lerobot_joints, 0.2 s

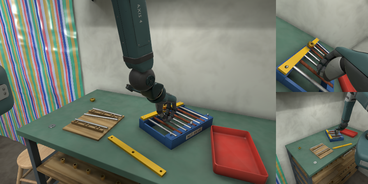R joints 45 58 109 -32 3, 465 -387 66, 11 -6 -99, 66 -74 12, 0, tips 16 43 121, 23 54 124, 6 55 123. Torso joints 765. Base. Camera -112 -331 393, 93 8 -36, 9 -100 0
{"j1.pos": 45.4, "j2.pos": 58.1, "j3.pos": 109.3, "j4.pos": -31.5, "j5.pos": 3.4, "grip.pos": 0, "thumb_x.pos": 15.9, "thumb_y.pos": 43.0, "thumb_z.pos": 121.5, "index_x.pos": 23.1, "index_y.pos": 54.3, "index_z.pos": 123.6, "middle_x.pos": 6.2, "middle_y.pos": 54.7, "middle_z.pos": 123.1, "t1.pos": 765.3, "forward.pos": 0.0, "left.pos": 0.0, "turn_left.pos": 0.0}

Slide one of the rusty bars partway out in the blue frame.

{"j1.pos": 44.8, "j2.pos": 60.2, "j3.pos": 108.0, "j4.pos": -32.4, "j5.pos": 3.3, "grip.pos": 10, "thumb_x.pos": 15.2, "thumb_y.pos": 34.6, "thumb_z.pos": 124.9, "index_x.pos": 24.0, "index_y.pos": 59.5, "index_z.pos": 125.7, "middle_x.pos": 6.2, "middle_y.pos": 59.1, "middle_z.pos": 125.3, "t1.pos": 765.4, "forward.pos": -0.1, "left.pos": 0.0, "turn_left.pos": 0.0}
